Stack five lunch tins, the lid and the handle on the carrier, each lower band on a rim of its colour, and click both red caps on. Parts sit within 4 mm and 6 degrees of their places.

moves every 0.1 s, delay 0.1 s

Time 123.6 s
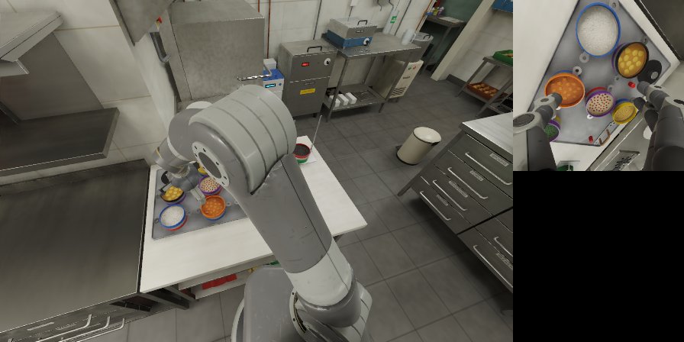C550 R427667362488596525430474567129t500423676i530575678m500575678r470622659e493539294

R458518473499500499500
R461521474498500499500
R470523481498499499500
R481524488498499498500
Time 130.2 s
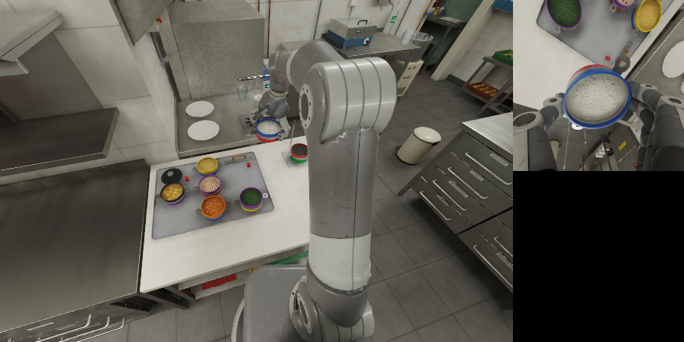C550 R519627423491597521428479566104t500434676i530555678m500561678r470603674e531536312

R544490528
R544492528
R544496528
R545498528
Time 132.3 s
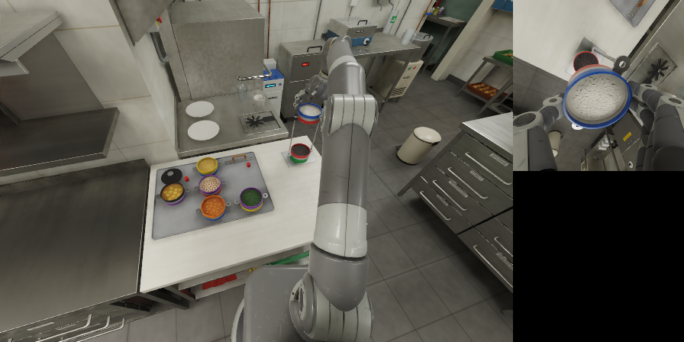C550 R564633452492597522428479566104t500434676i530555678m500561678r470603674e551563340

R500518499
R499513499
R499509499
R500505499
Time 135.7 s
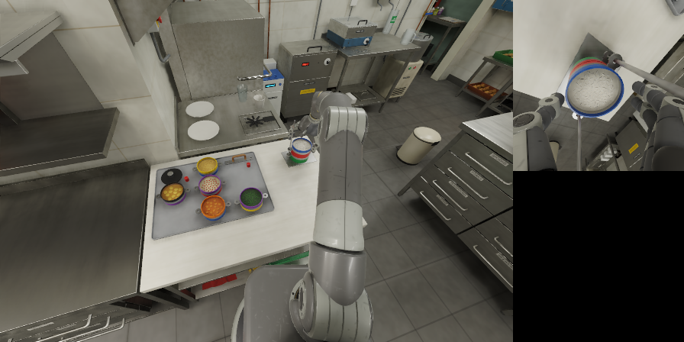C550 R564672452491597522428479566129t500423676i530573678m500574679r470613666e553572346

R500448499t500500499
R500446500t500501500r500505495
R501446500r500504496
R500446500
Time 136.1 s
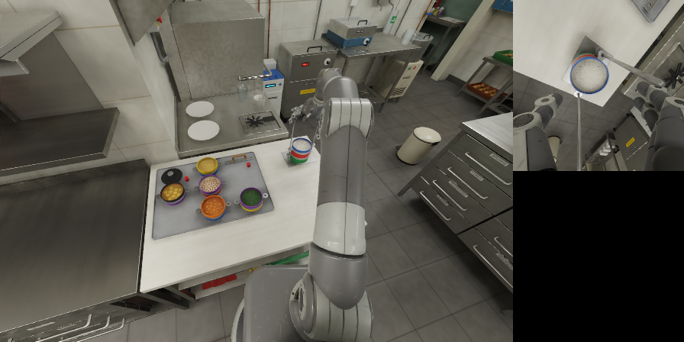C550 R564648452491597522428479566128t500423676i530575678m500575679r470622659e551565342

R498447500
R489451498
R478460495500500501500
R464482493501500501500
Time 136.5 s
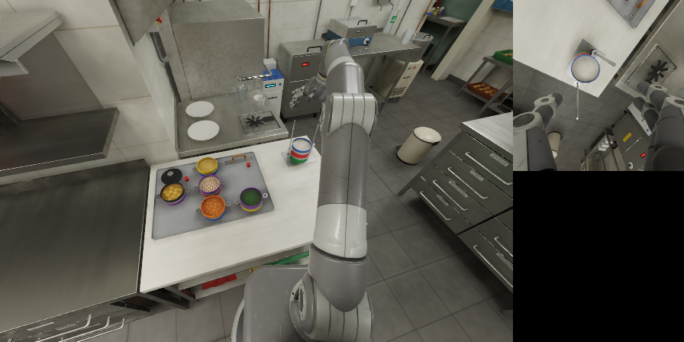C550 R559627451490597522428478566129t500423676i530575678m500575679r470624657e548560339

R454504490501500502500
R450517490501500502500
R450519490502500502500
R451519489502500502500
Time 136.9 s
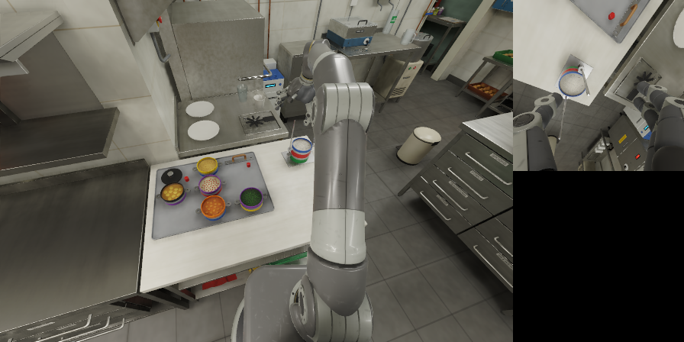C550 R538632447488596524429474566129t500423676i530575678m500575679r470624657e540552332

R451519489
R451519489501501502500
R451519490
R451519489501500501500
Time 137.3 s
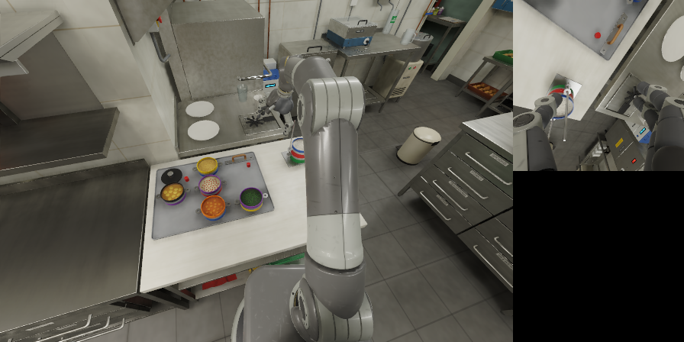C550 R516640442486596526430472566129t500423676i530575678m500575679r470624657e532549329

R451519490
R451519490501500501500
R451519490e475503498
R452519489500500500500
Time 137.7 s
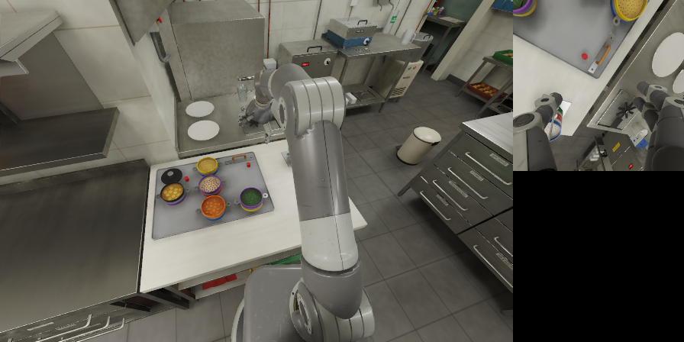C550 R494649437485595527431470566129t500423676i530575678m500575679r470624657e521549328

R450519490
R451519490500500499500
R451519490
R451519490499500499500
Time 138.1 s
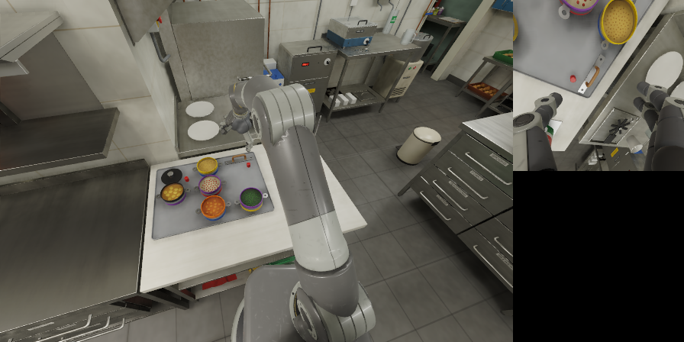C550 R472658433486595527430471566129t500423676i530575678m500575679r470624657e510554328

R451520489
R451519490499500499500
R452520490499500499500
R453523491499500499500
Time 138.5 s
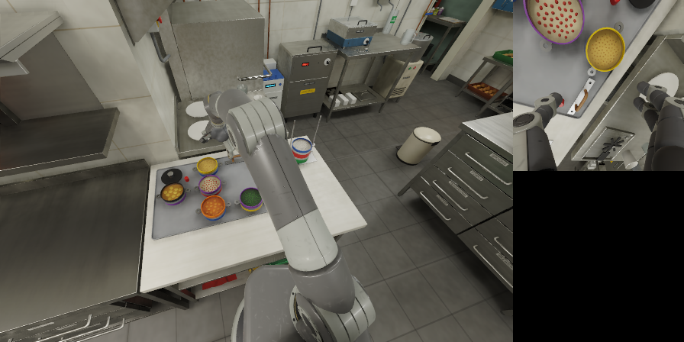C550 R450667428488596525430474567129t500423676i530575678m500575679r470624657e497563329

R456525491498500498500
R467526493498500498500
R480526496498500498500
R492520499
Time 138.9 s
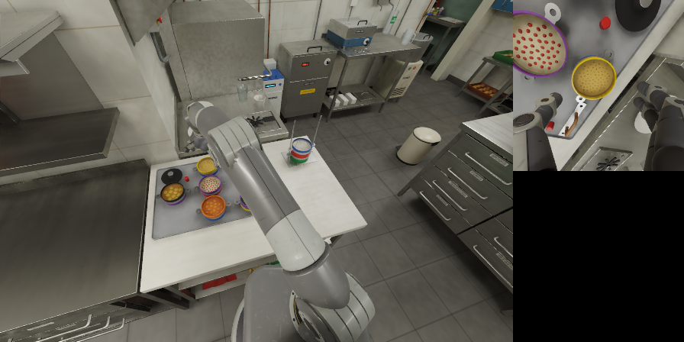C550 R435679425492597521430480568129t500423676i530575678m500575679r470624657e487575331

R498513500
R500506500
R500502500
R500501500
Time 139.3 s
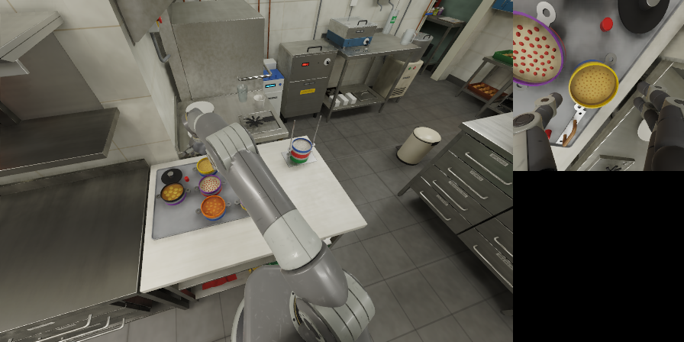C550 R434683425492597521429479568129t500423676i530575678m500575679r470624657e486578332

hold
hold
R501506500t500504500i500496500m500497500
R501513500t500505500i500495500m500496500
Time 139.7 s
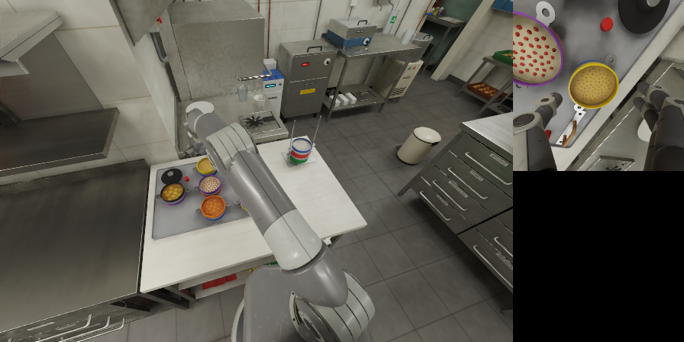C550 R434684425492597521429479568128t500423676i530574678m500574679r470624657e486578332

R500523500
R500530500501500500500t500503500i500495500m500496500
R501526500t500502500i500495500m500496500
R500516500t500502500i500495500m500496500
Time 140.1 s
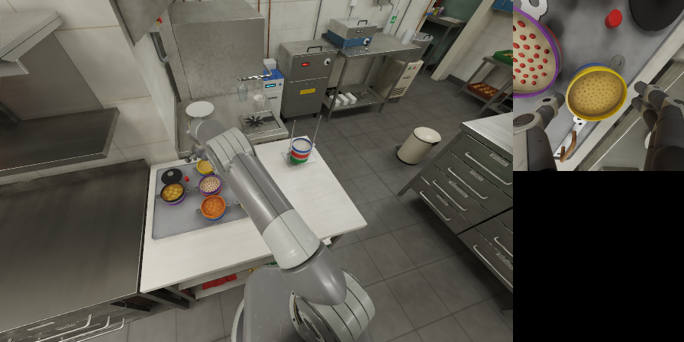C550 R435695425492597521429479568119t500428676i530568678m500570678r470624657e485584334

R500507500t500503500i500495500m500496500
Rt500503500i500495500m500496500
Rt500504500i500495500m500496500
Rt500504500i500495500m500496500
Rt500504500i500495500m500496500
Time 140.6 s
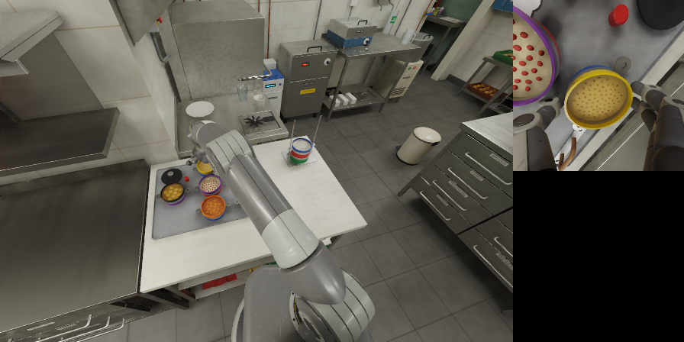C550 R434697425492597522429479568109t500432676i530561678m500564678r470624657e485585334

Rt500504500i500495500m500501500
Rt500499500i500495500
Ri500495500
Rt500512501i500491500m500490500r500498502
Rt500526500i500483499m500480500r500494505
Rt500537497i500476498m500473499r500493506
Rt500535497i500475498r500492506
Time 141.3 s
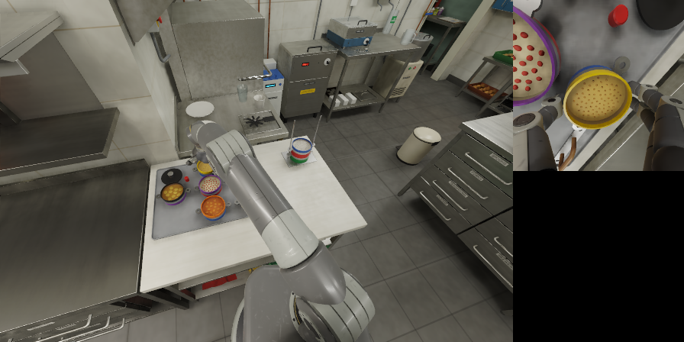C550 R434697425492597522429479568105t500435676i530556678m500563678r470621660e485585334

Rt500536496i500473497m500472498r500492506
R500498500i500472497r500492506
R500493500r500492505
R500485500r500492505
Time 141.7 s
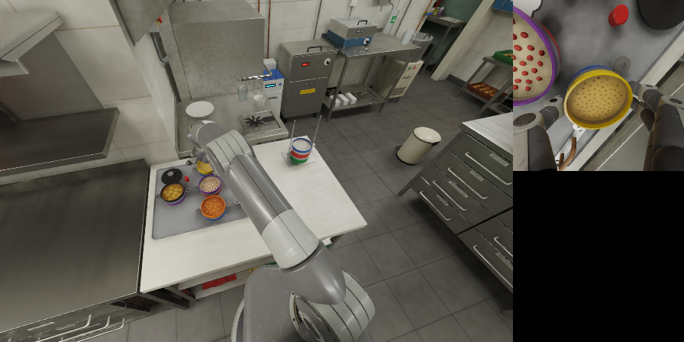C550 R434697425492597522429479568104t500435676i530556678m500562678r470612667e485584334

R501471500i500473497r500492505
R503459500r500492505
R511454502r500492505
R521454504r500493504
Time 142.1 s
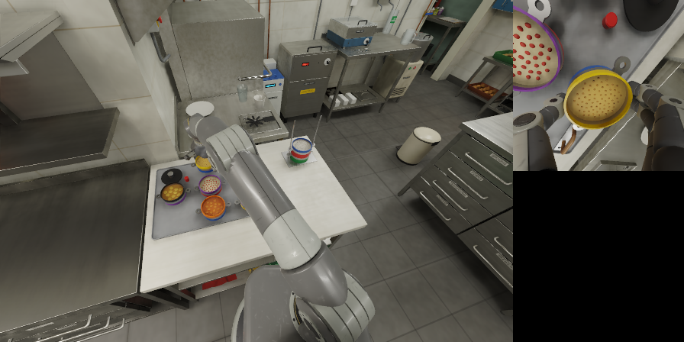C550 R435683425492597522429479567104t500436676i530556678m500562678r470603673e488575331

R533460507e516474494
R541467508e519476496
R544472509
R545472509
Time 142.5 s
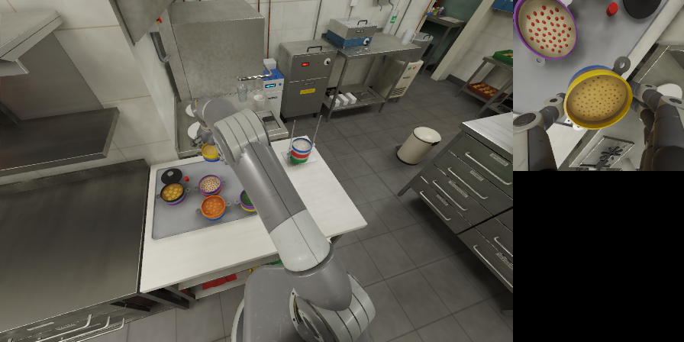C550 R450666428491597522429478567104t500436676i530556678m500562678r470597676e497563329

R545473509
R545473509
R546474509
R546474509
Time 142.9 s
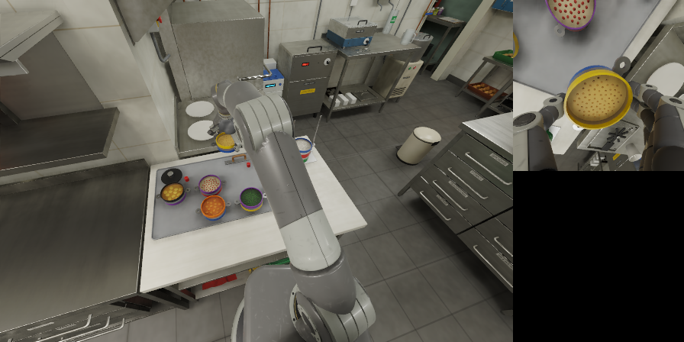C550 R471655432491597522429478567104t500436676i530556678m500563678r470597676e508555328

R545474509500499499500
R545473509
R545473509
R545473509
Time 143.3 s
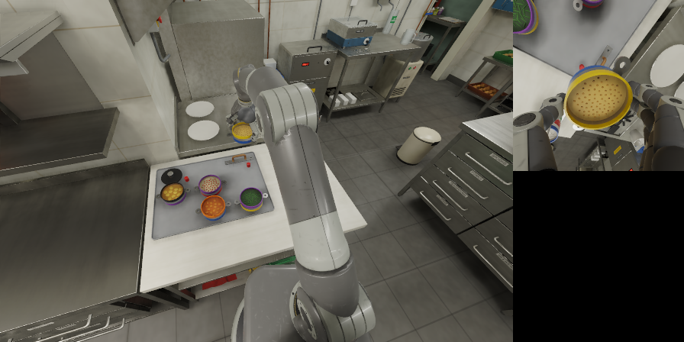C550 R491643437492597522428479567104t500436676i530556678m500563678r470597676e518551328

R545474509
R545475510
R547477510
R548480509
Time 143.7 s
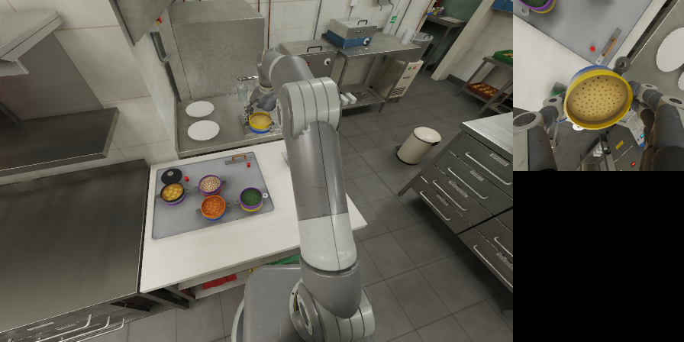C550 R511632441492597522428479567104t500436676i530556678m500563678r470597676e527549329

R549482509
R549485510500499500500
R550489511
R551492511
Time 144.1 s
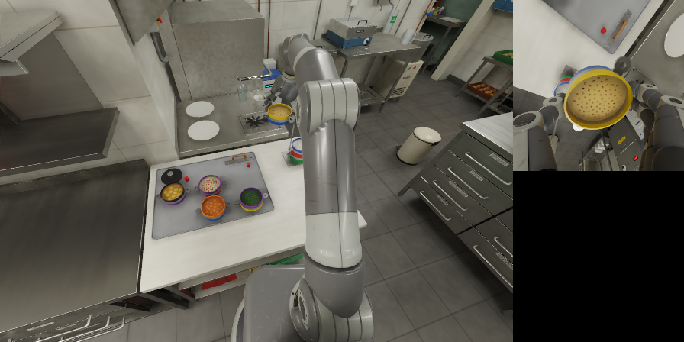C550 R533625446491597522428479566104t500436676i530556678m500563678r470597676e537552333

R551495510
R550499510
R542501509500500500500
R533503507
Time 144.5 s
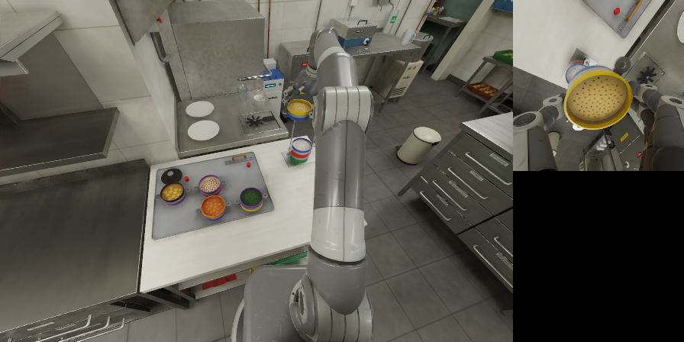C550 R556623450491597522428479566104t500436676i530556678m500563678r470597676e547560338

R521502504
R513501502
R507499501
hold
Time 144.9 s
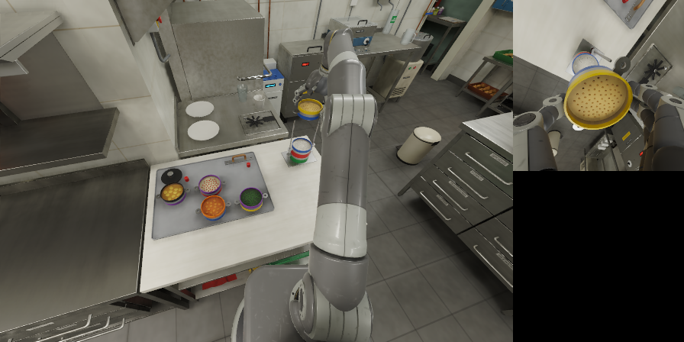C550 R564624452491597522428479566104t500436676i530556678m500563678r470597676e551563341

hold
R500499499
hold
hold
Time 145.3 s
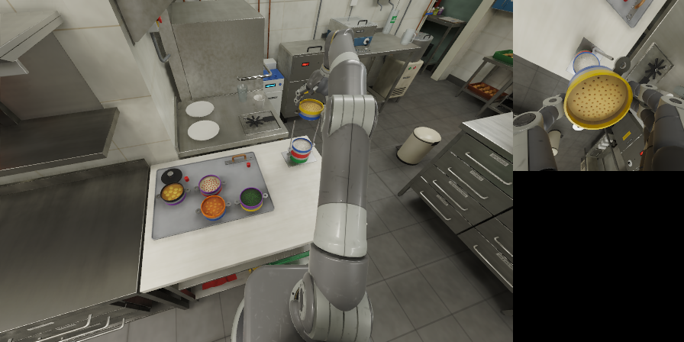C550 R565624452491597522428479566104t500436676i530556678m500563678r470597676e551563340

R500504500
R499510499
R499519499
R499525499500501500500
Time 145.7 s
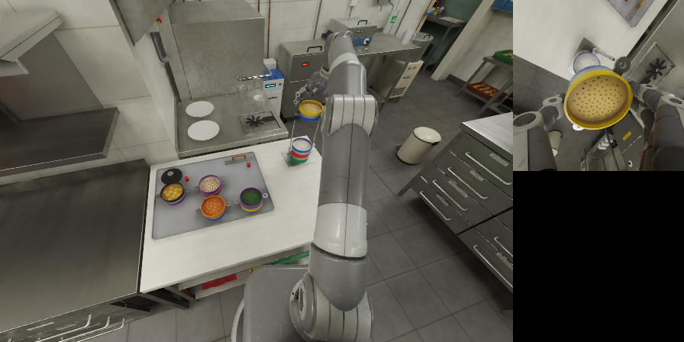C550 R564628452491597522428479566104t500436676i530556678m500563678r470597676e551563340

R499524499
R499519499
R500513499
R500509499
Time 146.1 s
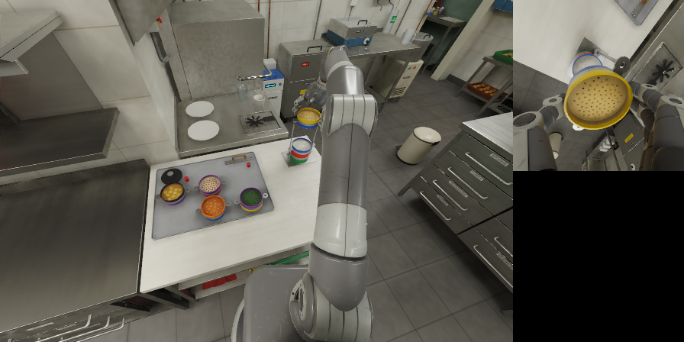C550 R564638452492597521428479567104t500436676i530556678m500563678r470597676e550563340

R500505499
hold
hold
hold
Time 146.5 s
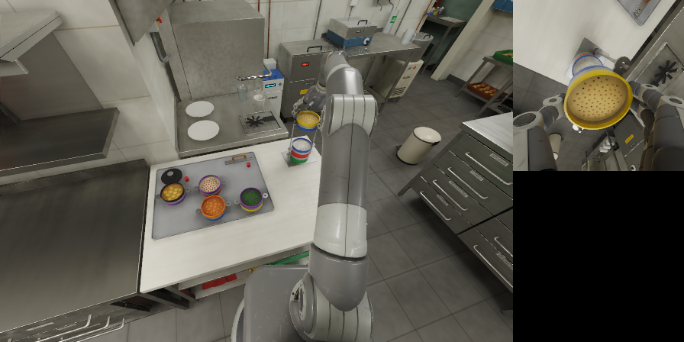C550 R564640452492597522428479567104t500436676i530556678m500563678r470597676e550563340

hold
R500504500e496501501
R500510500
R500521500
R501529500
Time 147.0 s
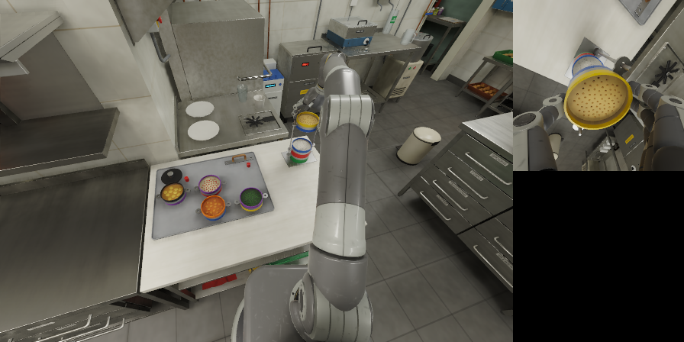C550 R564644452492597521428479567104t500436676i530556678m500563678r470597676e550564341

R501537499
R500542499
R500542499
R501537499
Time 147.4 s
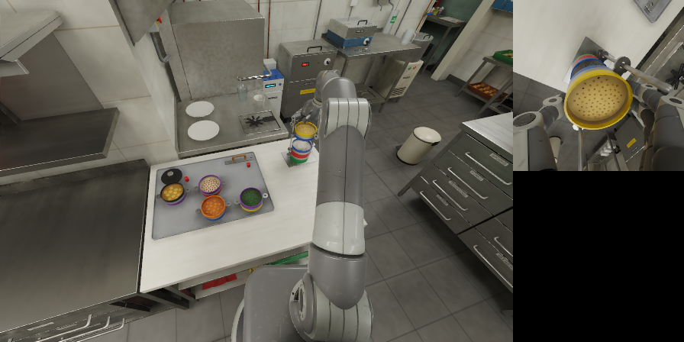C550 R564662452492597521428479567104t500436676i530556678m500563678r470597676e550568344

R500527499
R500518499
R500512499
R500508500
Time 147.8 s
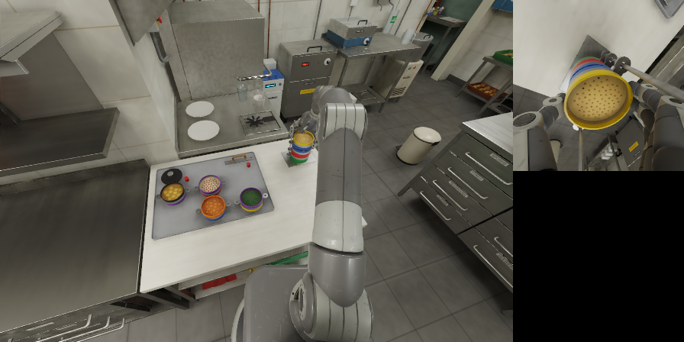C550 R564673452492597521429479567104t500436676i530556678m500563678r470597676e551572346

hold
hold
hold
Rt500526499i500479499m500478500
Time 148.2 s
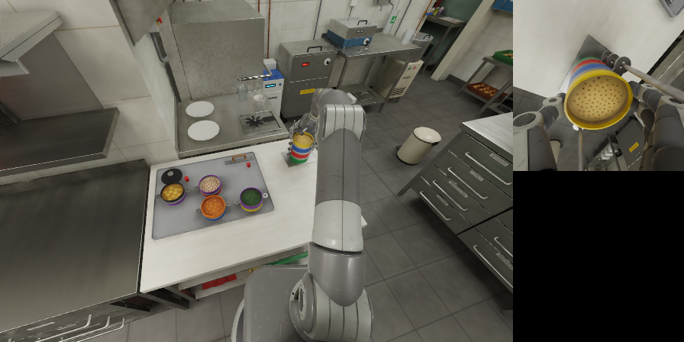C550 R564674452492597521428479567104t500435676i530556678m500563678r470597676e551572346

Rt500509500i500493500m500493500
Rt500499500i500501500m500501500
R501500500t500498500i500502500m500502500
R501494500t500497500i500503500m500503500
R500485500t500496500i500504500m500504500
R500471500t500488500i500518500m500512500r500513492
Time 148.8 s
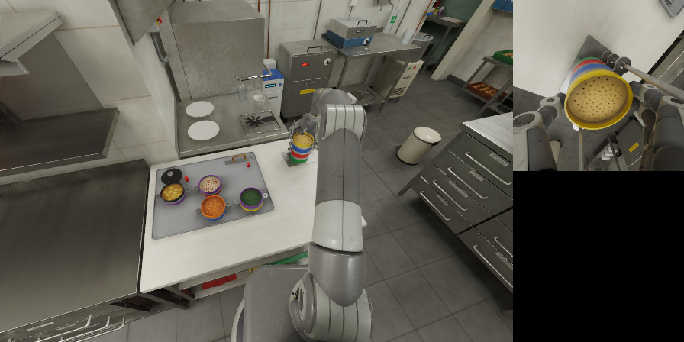C550 R564673451492597521428479567110t500432676i530559678m500566678r470597676e551571345

R500459500i500516500m500509500r500517490
R500451499t500493500i500512500r500516490
R499448499m500501500r500516489
R499447500r500512491
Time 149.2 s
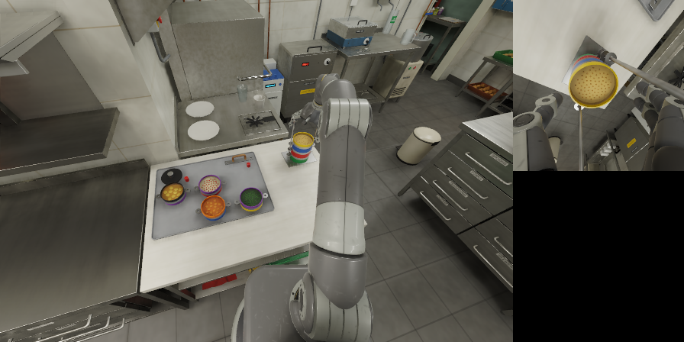C550 R565654451492597522428479566129t500423676i530575678m500575678r470613666e550564341

R499447500r500509492
R495449495
R489456488500500501500r500503497
R482477479501500501500
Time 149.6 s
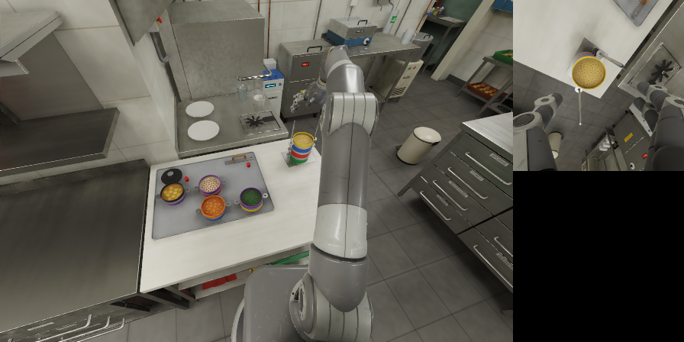C550 R563631450492597522428479566129t500423676i530575678m500575678r470623658e549557336

R476501472501500502500
R472514468501500502500e485469470
R469519466502500502500
R468522464502500502500
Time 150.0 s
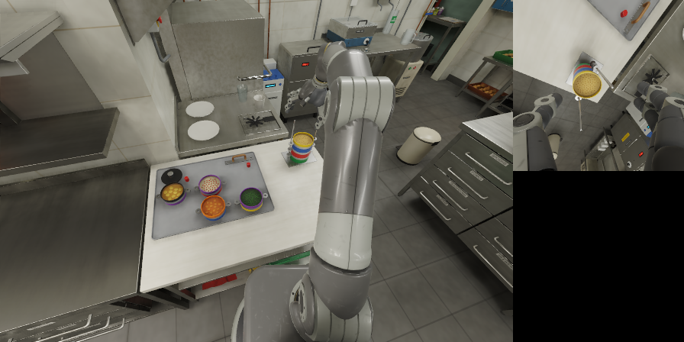C550 R552631437489596525429475566129t500423676i530575678m500575678r470625656e543543323

R469523463501500502500
R469524464501500502500
R468524464
R467524463500500501500
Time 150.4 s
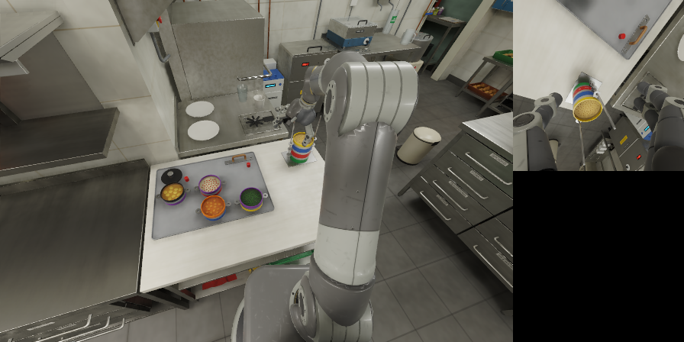C550 R537642421486595528430471565129t500423676i530575678m500575678r470625656e539535311

R468524464
R468524464
R468523464499500500500
R468523464
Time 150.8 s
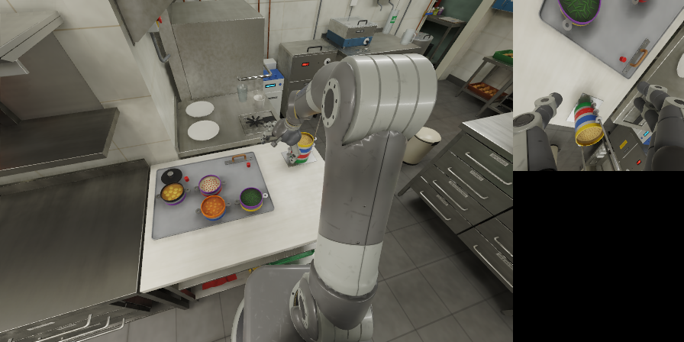C550 R523652405486595528430470565129t500423676i530575678m500575678r470625656e535531303

R468523464498500499500
R468524465498500498500
R468525465498500498500
R469526465498500498500
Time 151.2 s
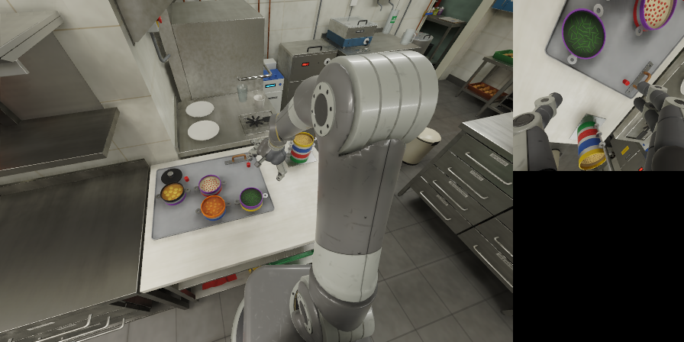C550 R509663389488596526430473566129t500423676i530575678m500575678r470625656e529529299

R470527467498500498500
R475529473497500498500
R483529482497500498500
R491524490498500498500
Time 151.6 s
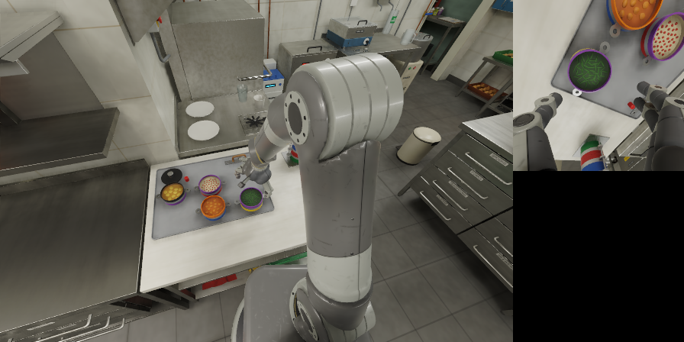C550 R497676376491597523429478567129t500423676i530575678m500575678r470625656e521532302

R497517496
R500510499
R501505500
hold
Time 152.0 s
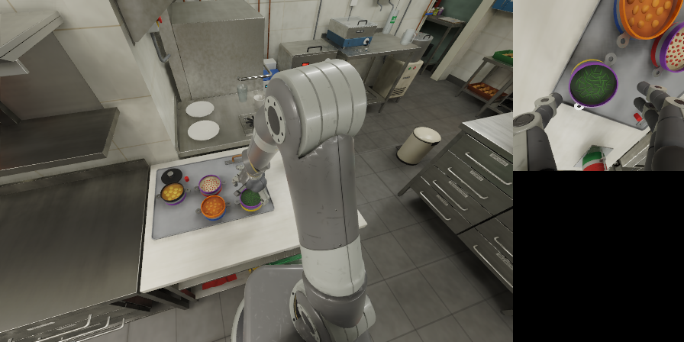C550 R495683374492597522429479567129t500423676i530575678m500575678r470625656e518534305

hold
hold
hold
R500506500t500505500i500495500m500495500
R500513500
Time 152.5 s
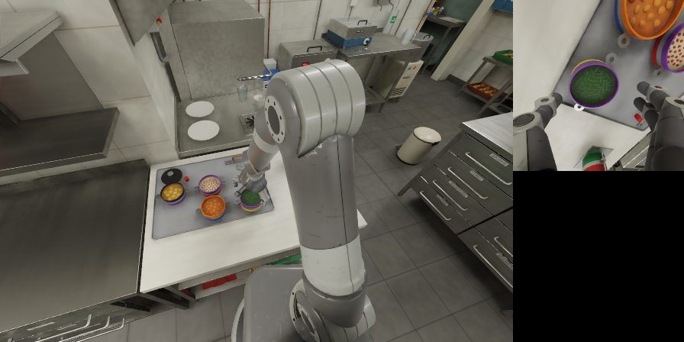C550 R495683374492597522429479567129t500423676i530575678m500575678r470625656e518535306

R500523501m500495500
R500529501t500503500i500495500m500495500
R500525501i500495500m500495500
R499516500500500501500t500502500i500495500m500495500
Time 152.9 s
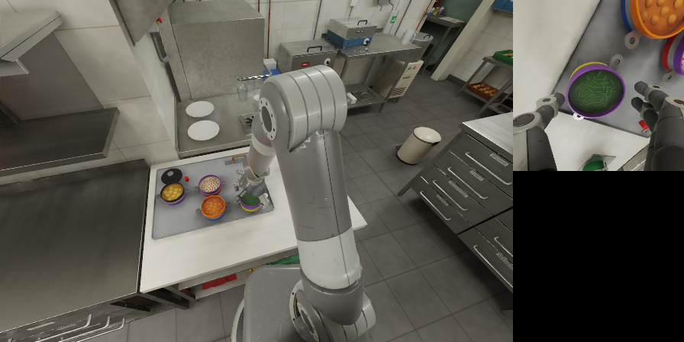C550 R495694374492597521429480567118t500428676i530569678m500569678r470625656e515540314

R500507499t500503500i500495500m500495500
R501502499t500504500i500495500m500495500
R500500500t500504500i500495500m500495500
Rt500504500i500495500m500499500
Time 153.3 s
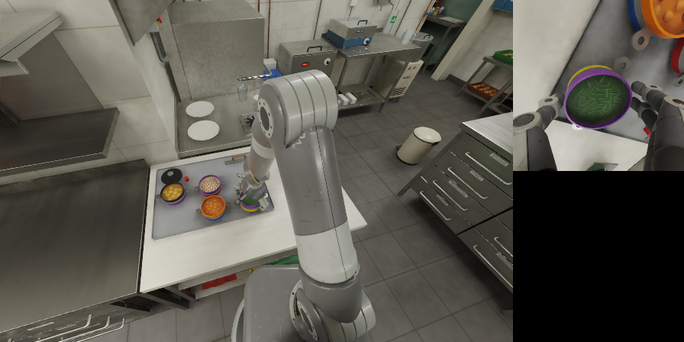C550 R495697374492597521429479567109t500431676i530562678m500563678r470625656e516542316

Rt500502500i500495500
Rt500499500i500495500
Ri500495500
Ri500495500
Ri500495500
Rt500515501i500492500m500490501r500497503
Rt500528500i500483499m500480500r500493506
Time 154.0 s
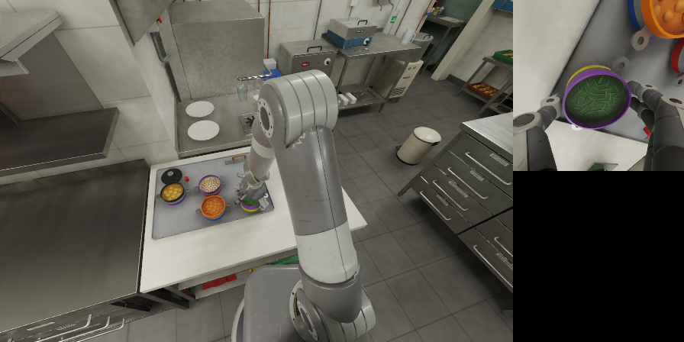C550 R495697374492597521429479567108t500431676i530555678m500563678r470625657e516542316

Rt500538497i500475497m500473499r500493506
Ri500474497r500492506
R500499500t500537496i500472496m500471498r500492506
R500494500i500472497r500492506
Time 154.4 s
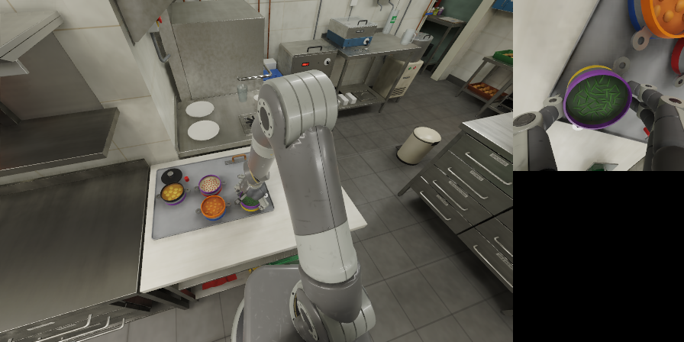C550 R495697374492597521429479567104t500435676i530555678m500562678r470616664e516542316

R500486500r500492505
R501472500r500492505
R502461501r500492505e505480470
R506454506r500492505
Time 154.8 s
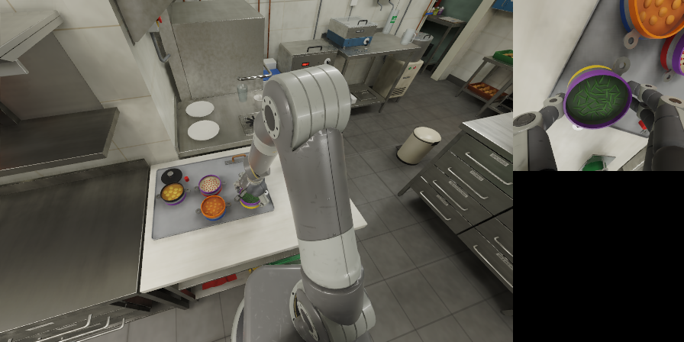C550 R496686374492597522429479567104t500435676i530555678m500562678r470606670e518536307

R510453513r500492505
R518456521
R524461527
R526465529
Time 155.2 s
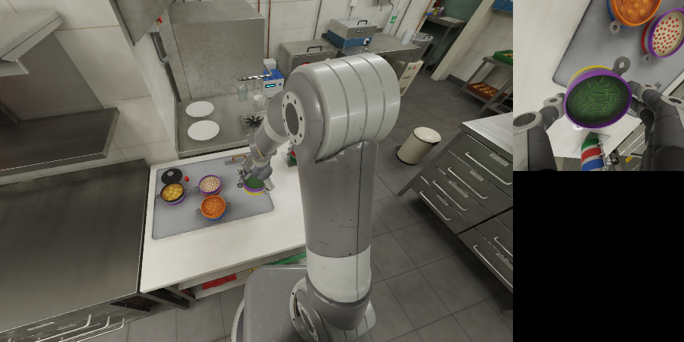C550 R503666383491597522429479567104t500435676i530555678m500562678r470599675e525530299

R527466530
R527466531
R527467530
R528467530
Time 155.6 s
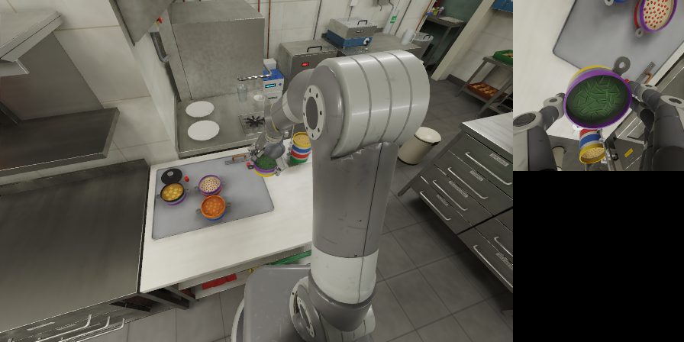C550 R515651396491597521429479567104t500435676i530555678m500562678r470598675e530529299

R528467531500499500500
R527467531
R527467531
R528469531
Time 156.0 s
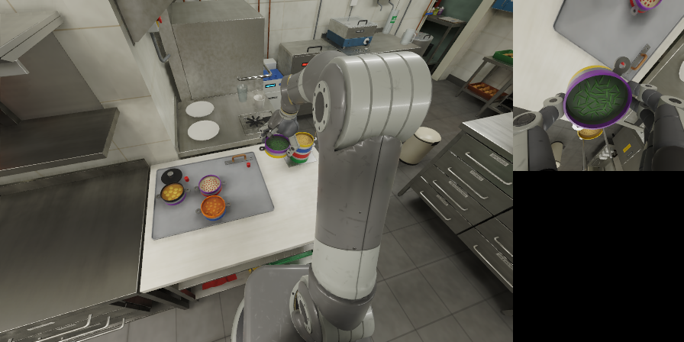C550 R527636410491597521428479567104t500435676i530555678m500562678r470598675e533531304

R529472532
R531477535
R533483536
R534489537
